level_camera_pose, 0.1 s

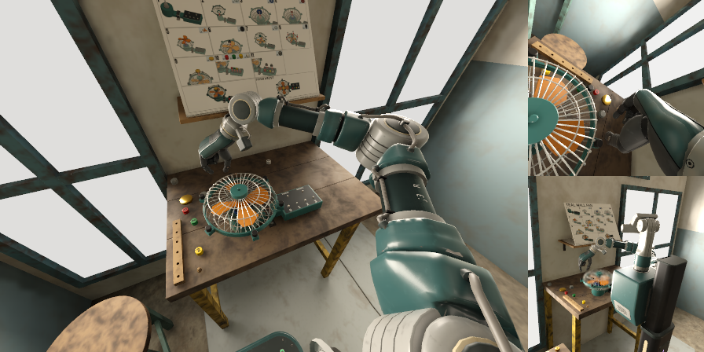R -152 349 433, -4 98 18, -98 -1 -18, 16, tips 15 25 124, 15 69 126, 6 43 74, -10 40 66, -22 39 60. Base. Head -21 43. Camera 499, -1 66 75, 100 2 0
R462587358496598518402499482016t500500500i500500500m500500500r500500500l500500500 B500500500 E500500

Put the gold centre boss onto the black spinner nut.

R453588357492597524401496486037t499486500i499514500l501500499
